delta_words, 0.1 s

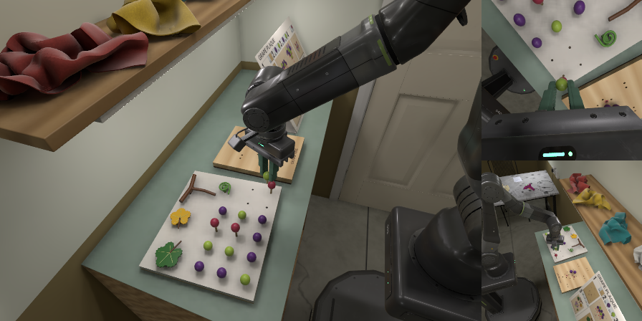R 39 469 444, 0 100 0, -68 0 73, 19. Base. Camera 583, -4 69 72, 100 6 0

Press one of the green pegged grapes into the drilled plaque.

R right 4 up 1 away 50 cw 1 close 19 B500500500
